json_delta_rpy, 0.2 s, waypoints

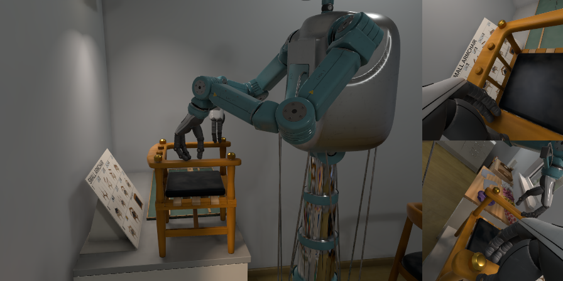R 362 -134 1102, -1 0 -100, 26 97 -1, 27, tips 15 25 124, 24 68 125, 7 68 125. L 468 121 1105, -18 10 -98, -84 51 21, 28, tips 15 -25 124, 24 -68 125, 6 -69 125. Base. Camera 494 1166 1387, -8 -97 -22, -100 8 -1

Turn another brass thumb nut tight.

{"right": {"position": {"x": -18.2, "y": 15.3, "z": 0.0}, "rotation": {"roll": -0.1, "pitch": 0.0, "yaw": 0.0}, "grip": 0.28, "thumb": {"thumb_x": 0.5, "thumb_y": 0.4, "thumb_z": -0.1}, "index": {"index_x": -0.3, "index_y": 0.3, "index_z": 0.2}, "middle": {"middle_x": 0.0, "middle_y": 0.0, "middle_z": 0.2}}, "left": {"position": {"x": -3.9, "y": 2.9, "z": -15.4}, "rotation": {"roll": 1.1, "pitch": 1.8, "yaw": 0.0}, "grip": 0.39, "thumb": {"thumb_x": 0.1, "thumb_y": 0.0, "thumb_z": 0.0}, "index": {"index_x": 2.9, "index_y": -17.0, "index_z": 2.3}, "middle": {"middle_x": 0.1, "middle_y": 0.3, "middle_z": 0.2}}, "base": {"forward": 0.0, "left": 0.1, "turn_left": 0.0}}
